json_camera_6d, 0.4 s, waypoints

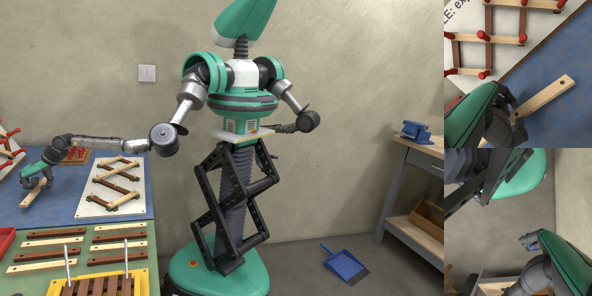R 269 96 1512, 76 51 -39, -26 80 54, 96, tips 15 -12 123, 21 106 124, 4 106 125, -13 107 122, -28 104 102. L -649 151 992, -11 94 33, 98 5 20, 7, tips 18 -31 107, 18 -61 108, 7 -43 68, -10 -41 61, -21 -40 55. Base. Camera 557, 9 -94 -34
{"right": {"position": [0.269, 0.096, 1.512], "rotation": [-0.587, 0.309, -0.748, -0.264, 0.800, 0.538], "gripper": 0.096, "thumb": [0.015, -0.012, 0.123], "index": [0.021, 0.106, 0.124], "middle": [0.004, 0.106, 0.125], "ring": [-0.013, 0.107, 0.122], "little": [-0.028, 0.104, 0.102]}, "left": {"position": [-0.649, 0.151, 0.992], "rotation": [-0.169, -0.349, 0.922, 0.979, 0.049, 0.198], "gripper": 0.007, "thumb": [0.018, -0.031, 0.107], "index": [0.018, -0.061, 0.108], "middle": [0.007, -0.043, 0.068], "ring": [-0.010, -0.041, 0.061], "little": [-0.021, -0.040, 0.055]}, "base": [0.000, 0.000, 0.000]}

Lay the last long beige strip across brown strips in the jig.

{"right": {"position": [0.269, 0.097, 1.512], "rotation": [-0.587, 0.309, -0.748, -0.265, 0.800, 0.538], "gripper": 0.096, "thumb": [0.015, -0.012, 0.123], "index": [0.021, 0.106, 0.124], "middle": [0.004, 0.106, 0.125], "ring": [-0.013, 0.107, 0.122], "little": [-0.028, 0.104, 0.102]}, "left": {"position": [-0.501, 0.133, 1.012], "rotation": [0.225, -0.306, 0.925, 0.968, 0.180, -0.176], "gripper": 0.000, "thumb": [0.018, -0.033, 0.105], "index": [0.019, -0.057, 0.106], "middle": [0.007, -0.043, 0.068], "ring": [-0.010, -0.041, 0.061], "little": [-0.020, -0.040, 0.055]}, "base": [0.000, 0.000, 0.000]}
